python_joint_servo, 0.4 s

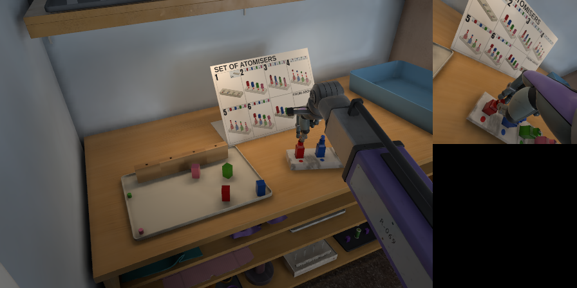R joints 35 98 110 -4 -62 6, 619 -400 909, 0 0 -100, 76 -66 0, 4, tips 15 37 121, 24 57 122, 6 56 122, -8 29 65, -17 31 57. Torso joints 522. Base. Camera 170 331 1466, 63 -52 -57, -66 -75 -5
arm.servo_j([0.619, 1.719, 0.110, -0.064, -1.075, 0.107])
arm.gripper.move(0.004)
arm.move_thumb(0.015, 0.037, 0.121)
arm.move_index(0.024, 0.057, 0.122)
arm.move_middle(0.006, 0.056, 0.122)
arm.move_ring(-0.008, 0.029, 0.065)
arm.move_little(-0.017, 0.031, 0.057)
torso.move(0.522)
base.move(0.000, 0.000, 0.000)

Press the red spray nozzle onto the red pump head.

arm.servo_j([0.619, 1.711, 0.109, -0.065, -1.069, 0.108])
arm.gripper.move(0.000)
arm.move_thumb(0.018, 0.053, 0.115)
arm.move_index(0.022, 0.049, 0.120)
arm.move_middle(0.005, 0.050, 0.120)
arm.move_ring(-0.008, 0.029, 0.063)
arm.move_little(-0.016, 0.031, 0.058)
